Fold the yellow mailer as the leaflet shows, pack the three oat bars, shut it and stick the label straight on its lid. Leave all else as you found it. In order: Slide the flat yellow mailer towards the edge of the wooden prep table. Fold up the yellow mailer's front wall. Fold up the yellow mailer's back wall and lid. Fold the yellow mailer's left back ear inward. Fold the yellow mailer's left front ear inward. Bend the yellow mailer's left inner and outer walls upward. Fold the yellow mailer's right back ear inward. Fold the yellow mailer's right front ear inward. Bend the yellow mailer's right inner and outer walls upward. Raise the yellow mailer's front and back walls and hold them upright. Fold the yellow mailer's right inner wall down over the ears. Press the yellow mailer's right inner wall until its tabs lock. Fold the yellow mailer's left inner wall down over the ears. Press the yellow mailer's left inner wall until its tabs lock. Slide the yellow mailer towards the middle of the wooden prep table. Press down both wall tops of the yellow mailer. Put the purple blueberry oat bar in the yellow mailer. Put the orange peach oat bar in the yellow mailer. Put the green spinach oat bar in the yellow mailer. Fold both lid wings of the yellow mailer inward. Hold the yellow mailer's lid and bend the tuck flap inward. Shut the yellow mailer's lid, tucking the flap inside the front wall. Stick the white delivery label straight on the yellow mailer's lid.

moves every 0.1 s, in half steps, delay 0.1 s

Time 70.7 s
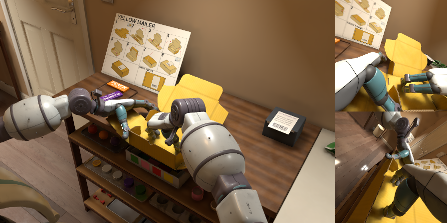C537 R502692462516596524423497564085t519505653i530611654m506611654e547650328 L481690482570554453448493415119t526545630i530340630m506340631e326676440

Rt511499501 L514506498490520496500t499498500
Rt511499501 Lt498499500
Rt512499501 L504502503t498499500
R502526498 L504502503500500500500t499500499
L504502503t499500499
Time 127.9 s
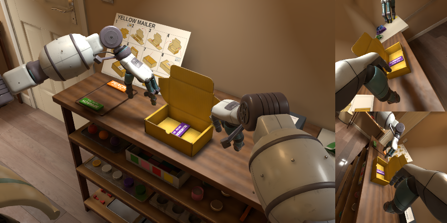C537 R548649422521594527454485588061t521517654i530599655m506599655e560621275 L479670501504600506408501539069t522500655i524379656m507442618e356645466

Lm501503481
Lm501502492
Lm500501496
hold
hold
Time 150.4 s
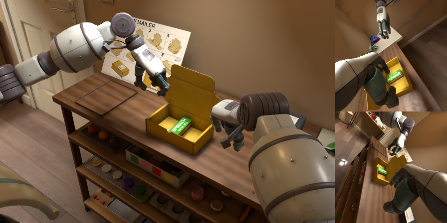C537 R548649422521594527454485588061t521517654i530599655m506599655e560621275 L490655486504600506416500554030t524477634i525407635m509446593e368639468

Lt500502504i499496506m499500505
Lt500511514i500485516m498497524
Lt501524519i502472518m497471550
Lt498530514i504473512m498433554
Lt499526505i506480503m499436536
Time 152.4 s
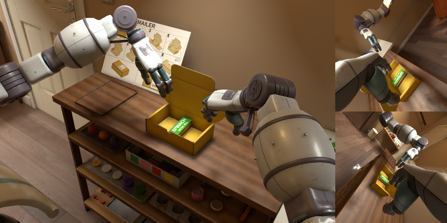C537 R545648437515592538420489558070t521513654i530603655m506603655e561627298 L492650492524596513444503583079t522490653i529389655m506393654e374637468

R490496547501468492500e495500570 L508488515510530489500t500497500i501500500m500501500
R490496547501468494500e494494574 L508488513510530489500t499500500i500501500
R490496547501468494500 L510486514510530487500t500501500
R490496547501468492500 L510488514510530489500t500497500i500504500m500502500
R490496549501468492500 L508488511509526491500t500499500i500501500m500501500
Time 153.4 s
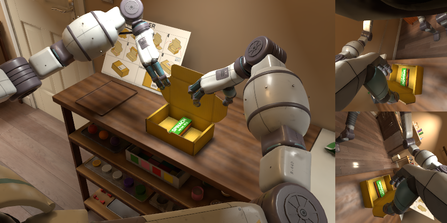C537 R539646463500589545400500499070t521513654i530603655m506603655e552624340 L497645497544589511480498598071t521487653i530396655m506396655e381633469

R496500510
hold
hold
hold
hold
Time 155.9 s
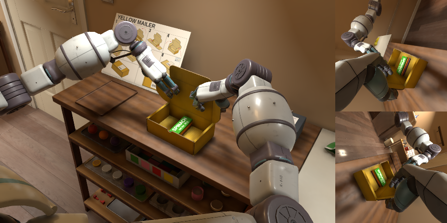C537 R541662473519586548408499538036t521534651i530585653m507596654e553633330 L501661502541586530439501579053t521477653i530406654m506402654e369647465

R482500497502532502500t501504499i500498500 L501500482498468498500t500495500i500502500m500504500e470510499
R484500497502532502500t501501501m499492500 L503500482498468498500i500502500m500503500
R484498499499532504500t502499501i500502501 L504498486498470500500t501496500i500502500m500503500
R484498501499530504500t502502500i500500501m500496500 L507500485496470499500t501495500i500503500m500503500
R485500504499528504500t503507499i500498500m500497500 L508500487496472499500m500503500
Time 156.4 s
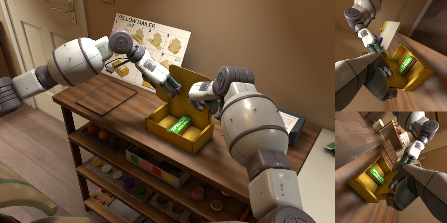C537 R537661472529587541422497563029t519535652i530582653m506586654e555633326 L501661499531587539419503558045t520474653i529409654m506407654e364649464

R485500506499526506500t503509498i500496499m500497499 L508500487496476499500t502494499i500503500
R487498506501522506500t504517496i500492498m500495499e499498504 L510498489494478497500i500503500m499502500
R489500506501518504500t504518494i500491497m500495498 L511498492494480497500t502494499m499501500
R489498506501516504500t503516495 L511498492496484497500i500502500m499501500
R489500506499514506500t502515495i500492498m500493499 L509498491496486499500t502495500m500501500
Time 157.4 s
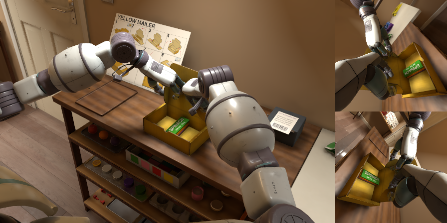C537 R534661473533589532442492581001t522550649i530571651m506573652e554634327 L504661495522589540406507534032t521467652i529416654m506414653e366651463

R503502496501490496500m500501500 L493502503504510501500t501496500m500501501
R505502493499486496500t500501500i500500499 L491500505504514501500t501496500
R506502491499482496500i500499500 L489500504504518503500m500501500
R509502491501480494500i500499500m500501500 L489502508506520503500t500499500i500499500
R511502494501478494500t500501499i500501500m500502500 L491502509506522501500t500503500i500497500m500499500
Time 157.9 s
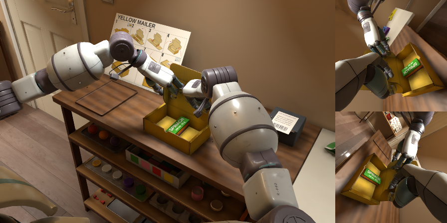C537 R534661472532588536433494574003t522549650i530571651m506574652e555633325 L502661496526588541411505545028t522465652i529417654m506415654e364650464

R513502494501474496500t500497499i500505500m500505500 L491500509504524501500t500509501i500493501m500495501
R515502494501474496500t500499499i500503500m500501500 L490500511504526501500t500506501i500497501m500498501
R515500494501474496500t500496500i500504501m500503500 L490498513504526501500t500507501i500495501m500496501
R511492492501474496500t500496501 L489490508502526500500i500499500m500499500
R503470480498480498500t500489502i500507501m500506501e507480493 L480470499502520500500t500506500i500496500m500495500
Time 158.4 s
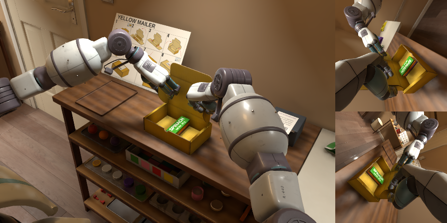C537 R538661470527586544417497556010t522546649i530575652m506577652e555633324 L500661498535586538424502565042t521474654i529411655m506411655e363648465

R499448469498488500500t500490502i500504501m500503501 L471450489500512500500t500501500i501500500m500500499
R494434463500496502500t500489503i500508502m500506502 L464436482496502499500t500498500
R492440460499504508500t500491502i500509502m500507502 L464438482492496501500m500502500
R501460470495512515500t500493501 L473460494484488499500t500497500i500501500
R511482482494518523500t500495501m500504501 L481484507476480500500
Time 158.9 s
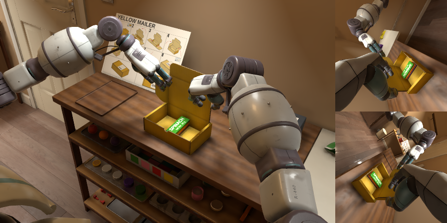C537 R536647461522587545414495552034t522531652i530586654m506586654e558627318 L492647495537587533428505569043t521474654i530411655m506411654e358643467

R518500489492522527500 L486502514472476499500
R519502493493524529500t500498501 L487502516472476499500e484502499
R521502493494526527500 L485502518472476498500
R520502491494524527500e503500482 L485500518472476498500
R522500491494524527500 L487500520472476498500
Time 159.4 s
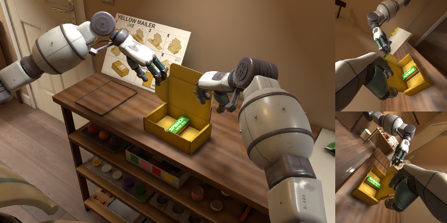C537 R541647458508593536431479569041t522527653i530589654m506588655e559629314 L487647498532593517415521548042t522474654i530411655m506411655e354645466

R525500494493524529500 L487502520470476497500
R525504494493524529500 L486504522470476497500
R525502494494524527500 L488502524472476498500
R527500494496524528500 L488500524472476499500
R530500493496524528500 L486500526472476499500
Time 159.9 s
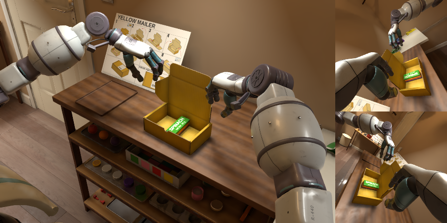C537 R546647456490595531455468584041t522527653i530589654m506588655e559630309 L484647503532595498407532521042t522474654i530411655m506411655e351647465

R529502495494524527500 L486502526472476498500
R531502497494524527500 L488504526472474498500
R528508501494524527500 L492508527472474498500
R524512504494524527500 L496512526472476498500
R519516509494524527500e500504490 L503516521472476499500
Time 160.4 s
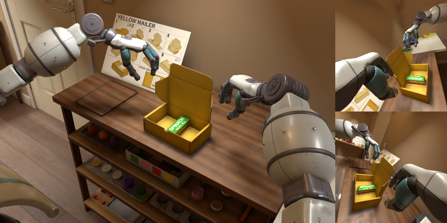C537 R553648455472591530484465592041t522527653i530589654m506588655e559632306 L481648510536591481407535490042t522474654i530411655m506411655e349649464

R516518513494524527500 L509518520472476499500
R514518514494526527500 L512520516474476498500
R512522516494526527500 L512522514474476498500
R507522517496524528500 L515520510472476498500
R505522517496524528500 L515520510472474498500
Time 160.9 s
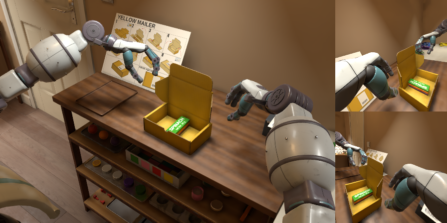C537 R556653459456583533515471594041t522527653i530589654m506588655e558634306 L484653514543584466412529461042t522474654i530411655m506411655e350653462

R503522517494524527500 L515520510472474498500
R503520517494524527500 L515520508472476498500e497510493
R503518519494524527500 L515520507472476498500
R503518519494524527500 L517520509472474498500
R501518518494524527500 L517520507474476500500
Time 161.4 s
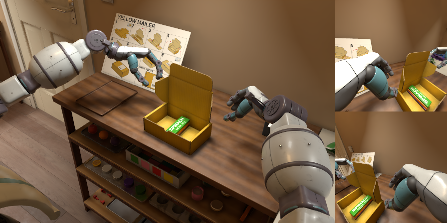C537 R557657464443572539541484590041t522527653i530589654m506588655e557637307 L489657516553572455425516436042t522474654i530411655m506411655e350656460

R501516516494524525500 L517516505476478498500
R500508510497516516500e502496498 L512508502484486497500
hold
hold
hold
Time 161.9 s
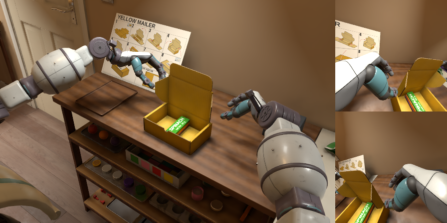C537 R557660467438564545555494583041t522527653i530589654m506588655e557636307 L492660516560564452434506425042t522474654i530411655m506411655e351658459

hold
hold
hold
L500500498
hold
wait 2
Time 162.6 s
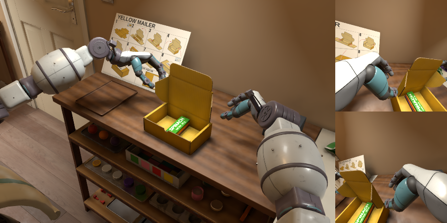C537 R557660467438564545555493583041t522527653i530589654m506588655e557636307 L492660516560564453434506425042t522474654i530411655m506411655e351658459

R500500500498502502500 L503502507498502502500
R496502501t500501500i500499500m500499500 L505502509497504504500t500498500i500501500m500501500
R491504507498498502500 L509502506497508504500t500495499i500503500
R486508512498494502500t500503500m500498500 L514504500500510502500t500498500i500502500m500501500
R481508519498490500500t500504500i500496500m500496500 L522508491500514500500t500496500i500504500m500504500
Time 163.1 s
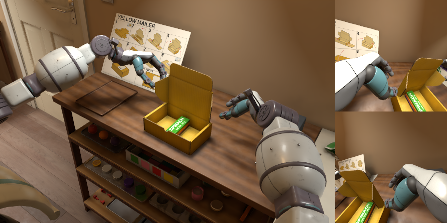C537 R555660468437564544554496584039t522528653i530588654m506587655e557637309 L494660517556565449430504429038t522470653i530413655m506412654e356656460

R474510522500484498500t500504499i500499500m500499499 L527512482502518500500t500496499i500503499m500502499
R470510523500482498500t500508498i500496499m500497499 L530512478502518500500t500499500i500502500m500501500
R470510522500482498500t500502500i500499500m500497500 L528510476502518500500t500497500i500503500m500503500
R469506517500484498500t500502501i500497501m500496501 L523506471502514502500t500497500i500503500m500504500
R466502513500488498500 L519502469502510502500t500497500m500505500
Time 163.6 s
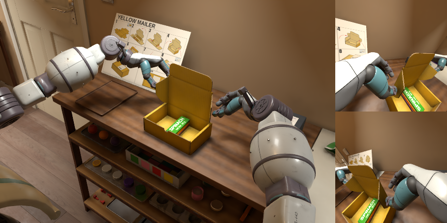C537 R547663474432566533540495591029t522534653i530584654m506583654e554640319 L500663511547566441420504441029t521467653i530418654m506416654e365656460

R468500509500496500500t500501500i500496500e498496510 L517500472t500496499i500503500m500501500
R472500510500502500500t500505499m500497499 L516500476500498498500t501491498i500506499m500501499
R478500511500510500500t501511497i500494498m500495498 L517500481498492498500t502486497i499509498m500503499
R478502513502514502500 L517502481498486498500t502489498i499507498
R480500513502518500500t502506499m500498500 L517500484500482498500t502494499i500504499m500502500
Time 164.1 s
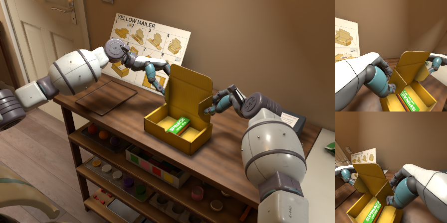C537 R541663476433565536543495590016t519541651i530578653m506577653e554639319 L505663505549566443422505438016t520459652i529424653m506421653e365658459

R482502513504522501500t503500501i500501501m500501501 L516502486501478496500t502494499i500505499m500502500e477512494
R490500511504522499500t502500501i500500501m500501501 L514502490501478496500t502493498i500505499m500502500
R493502507504520499500t501502500i500498500m500499500 L511500494503482496500t502491498i500506499m500503500
R497500508504518499500t501505499i500496499m500497500 L509500497505482497500t501491497i500507498
R497502506504516499500t501507498i500495498m500497499e503500492 L508500499505482495500t501490498i500508498m500502500
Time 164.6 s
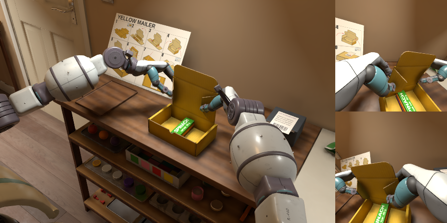C537 R539663480442564550559492580014t521542652i530577654m506577654e555638316 L508663504560565454434508425012t521456652i530425654m506424653e360661457

R497500504504512499500t501507498i500495499m500497499 L504500499503486496500t501490497i500510497m500503499
R497498504504510499500 L502500498500492498500
Rt501505499i499496500m500498500 L502498498500496498500t501491497
Rt501506499i499496499m500498500
Rt501502500i500498499m500499500 Lm500501500
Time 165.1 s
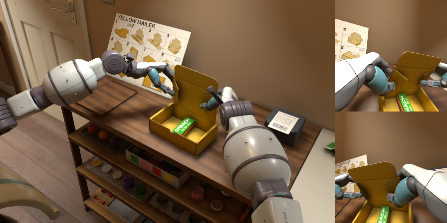C537 R538663481446564555565489576006t521547651i530574653m506574653e555639315 L509663504565564459440510421006t521454651i530427653m506426653e358663456

Rt501504499i500497499 Li500508498
Rm500499499
Ri500496499m500498499 Lt501491498m500501500
Rt501505499m500497499
Rt501507498i500495498 Lm500502500
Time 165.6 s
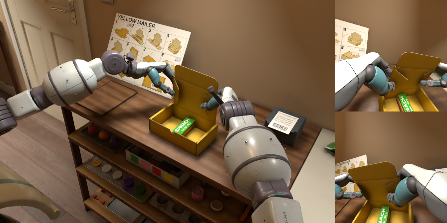C537 R539663481446564555565489576006t521547651i530573653m506573653e555639315 L509663504565564459440510421005t521453651i530428653m506427653e358663456

Rt502508497i500494498m500497499 Lt501490497i500509497
Rt502509497m500497499 Lm500503499
Rt501504499i500497499 Lt500490497i500509497
hold
hold
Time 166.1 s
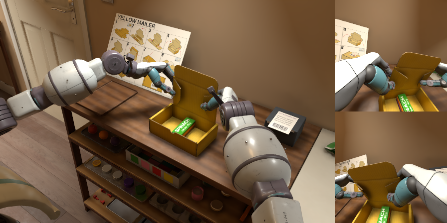C537 R539663481446564555565489576005t521547651i530573653m506573653e555639315 L509663504565564459440510421003t521452652i530429653m506429653e358663456

Li499509498
Rt501505499
Lt500490497m500502500
R500500500t501507498i500496499
R507502497500494500500
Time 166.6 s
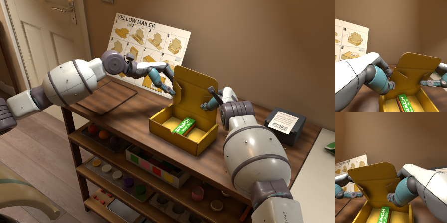C537 R539663481446564555565489576005t521547652i530573653m506573653e555639315 L509663504565564459440510421002t521452652i529430654m506429653e358663456

R515502494500490498500t501504499i500497500 Lt500488496i500510496m500502499
R524502492500488498500t501501500i500499500m500498500
R526500490500486498500t500501500m500499500e507478497 Lm500503499
R531498487500484498500
R531498485498482498500t499501500i500501500m500501500 Lm500502500
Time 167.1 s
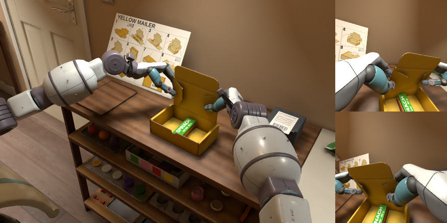C537 R544663478441564549555488583006t522546652i530573654m506572653e556635315 L509663504565564459440510421000t521451652i529431654m506431653e358663456

R533502481496478497500t499500500m500502500 Li500509497
R538494480496476497500t499502500i500499500m500500499
R542484476498484500500t500502499m500501500
R542472476t500500499i500500499
R538462478498504500500t500496500i500504500m500504501e514472478
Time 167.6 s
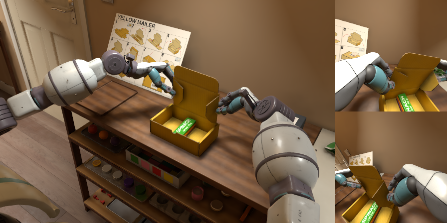C537 R553660472435566538542489590006t521547652i530573654m506573653e556636315 L509663504565564459440510421000t521451652i530431654m506431653e358663456

R529454480495510495500t500489501i500510501m500509501
R512446488492514489500t500488501i500509501m500509501
R497438493487516482500
R484434499483516477500t500495500m500503500
R480432501482516475500t500497501
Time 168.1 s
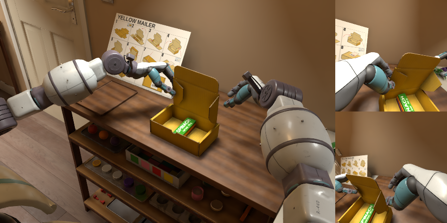C537 R556646469448576539552492585028t521534652i530583654m506583654e561621311 L509663504565564459440510421000t521451652i530431654m506431653e358663456

R475434502480516474500
R477434504480516472500e505432529
R469442513480514472500e499436546 Lt499488496m500502499
R457450526478512472500e491440565
R443462541476508472500
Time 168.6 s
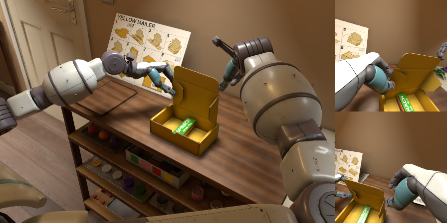C537 R550630471474592529562493578031t521532653i530583654m506583654e561604321 L509663503565564459440510421000t520451652i530431654m506431653e358663456

R432476556476504472500
R424484567474502473500 L500500502
R422488566476500474500e450448622
R444494546483500481500
hold
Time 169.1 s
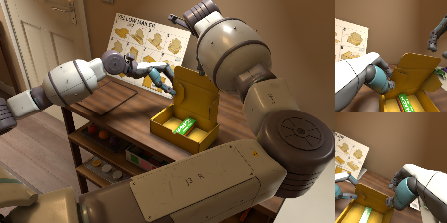C537 R533626485496599510562495578031t521532653i530583654m506583654e552592348 L509663504565564459440510421000t521451652i530431654m506431653e358663456

hold
hold
hold
R498500502
R495500503
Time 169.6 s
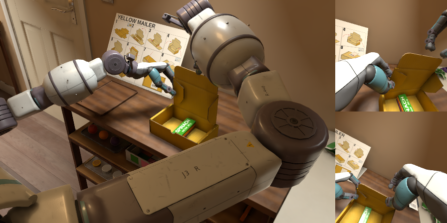C537 R533626485497599509562495578031t521532653i530583654m506583654e552592349 L509663504565564459440510421000t521451652i530431654m506431653e358663456

R495500503 Lt497494498i500506498m500501500
Lt497492498i500507498
Lt498491497i500508497m500502499
Lt498488496i500509497
hold
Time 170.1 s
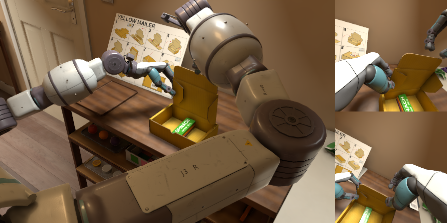C537 R533626485496599509562495578031t521532653i530583654m506583654e551592349 L509663504565564459440510421000t520451652i530431654m506431653e358663456

R500508500 Lt499487495i500510496m501503499
R502530498 Lt499486495i499511496m501504499
R502548498t500504499i500498500m500498500
R502552498t500506499i500496500m500496500
R502542498t500506500m500496500
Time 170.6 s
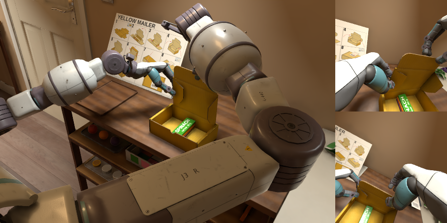C537 R533634485496600509562495578026t521535653i530582654m506582654e552597349 L509663504565564459440510421000t520451652i529432654m506432653e358663456

R502524498i500496500m500496500
Rt500503500i500496500m500496500
R500500500t500504500i500496500m500496500
Rt500504500i500496500m500496500
Rt500504500i500496500m500496500
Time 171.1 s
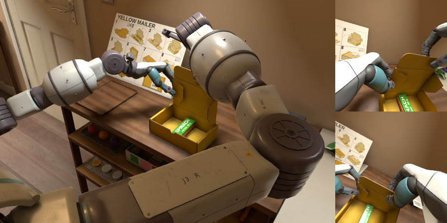C537 R533638485497599509562495578014t521541653i530576654m506576654e552598348 L509663504565564459440510421000t520451652i529432654m506432653e358663456

Rt500504500i500496500m500496500
Rt500504500i500496500m500496500
R498500500502500498500t500504500i500496500m500496500e503494494
R496502497509500493500t500499500i500495500m500496500
R495502493516500486500i500495500m500495500
